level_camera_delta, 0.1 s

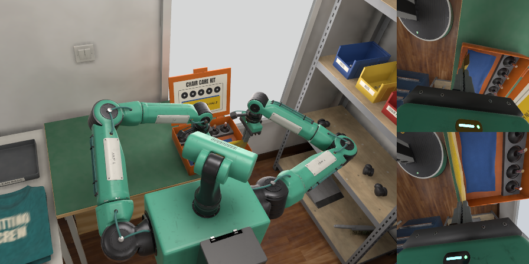R 309 1130 1083, -7 100 -3, -38 0 93, 2. L 109 1127 1006, 8 100 3, -37 0 93, 2. Base. Camera 2137, 6 71 70, 100 -9 0

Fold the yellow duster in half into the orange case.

R506523485500500500498 L506523485500500500498 B500500500
